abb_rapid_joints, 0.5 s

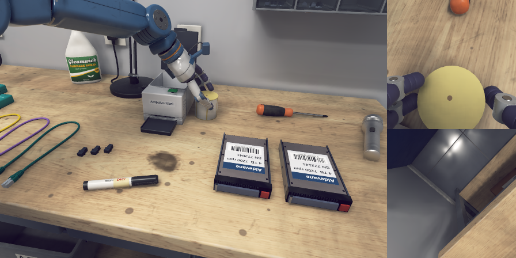R joints 132 0 34 0 -97 -90, 667 -225 216, 0 0 -100, 0 100 0, 126, tips 0 -75 146, 12 74 147, -12 74 147. L joints 117 19 41 18 -43 26, 817 381 61, 59 -16 -79, -49 -85 -20, 59, tips 0 40 146, 12 -35 147, -12 -38 147. Torso joints 636. Camera 439 -121 338, 47 71 -52, 84 -55 2
T_ROB_R: MoveAbsJ [131.5,0.0,33.6,0.0,-97.1,-90.0], vmax, fine, tool0;
T_ROB_R: g_MoveTo 126.1;
T_ROB_R: Set_thumb [0.0,-74.9,145.6];
T_ROB_R: Set_index [11.5,73.6,146.7];
T_ROB_R: Set_middle [-11.5,73.6,146.7];
T_ROB_L: MoveAbsJ [117.5,19.5,41.2,18.0,-43.3,26.3], vmax, fine, tool0;
T_ROB_L: g_MoveTo 58.8;
T_ROB_L: Set_thumb [0.0,39.7,145.6];
T_ROB_L: Set_index [11.5,-34.5,146.6];
T_ROB_L: Set_middle [-11.5,-38.0,146.9];
Set_torso [636.1];

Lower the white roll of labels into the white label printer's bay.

T_ROB_R: MoveAbsJ [132.0,0.1,34.4,0.0,-96.8,-90.0], vmax, fine, tool0;
T_ROB_L: MoveAbsJ [120.8,18.3,42.5,12.2,-43.0,34.5], vmax, fine, tool0;
T_ROB_L: g_MoveTo 39.2;
T_ROB_L: Set_thumb [0.0,24.1,143.1];
T_ROB_L: Set_index [11.5,-26.5,144.9];
T_ROB_L: Set_middle [-11.5,-23.2,144.6];
